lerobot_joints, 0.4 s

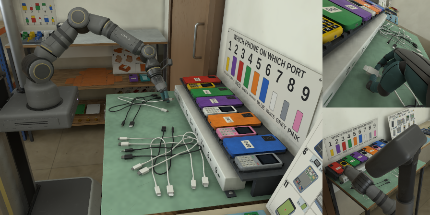R joints -33 44 -47 90 -15 40 112, 584 -123 18, 37 -5 -93, -9 -100 2, 6, tips 15 25 90, 15 50 92, 5 38 54. Torso joints 467. Base. Camera 405 -1085 502, 14 88 -46, 99 -14 1
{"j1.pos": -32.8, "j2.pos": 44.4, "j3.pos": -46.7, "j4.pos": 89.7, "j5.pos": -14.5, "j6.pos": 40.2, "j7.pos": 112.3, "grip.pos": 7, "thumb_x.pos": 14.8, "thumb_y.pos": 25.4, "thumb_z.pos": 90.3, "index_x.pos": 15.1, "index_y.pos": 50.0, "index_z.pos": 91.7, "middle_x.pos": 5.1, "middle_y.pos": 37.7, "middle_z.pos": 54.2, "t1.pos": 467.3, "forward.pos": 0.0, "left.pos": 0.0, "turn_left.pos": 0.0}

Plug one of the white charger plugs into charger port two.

{"j1.pos": -32.5, "j2.pos": 44.7, "j3.pos": -46.5, "j4.pos": 89.6, "j5.pos": -14.5, "j6.pos": 39.5, "j7.pos": 112.1, "grip.pos": 0, "thumb_x.pos": 15.0, "thumb_y.pos": 29.0, "thumb_z.pos": 89.1, "index_x.pos": 16.3, "index_y.pos": 46.1, "index_z.pos": 89.5, "middle_x.pos": 5.1, "middle_y.pos": 37.5, "middle_z.pos": 53.8, "t1.pos": 467.4, "forward.pos": 0.0, "left.pos": 0.0, "turn_left.pos": 0.0}
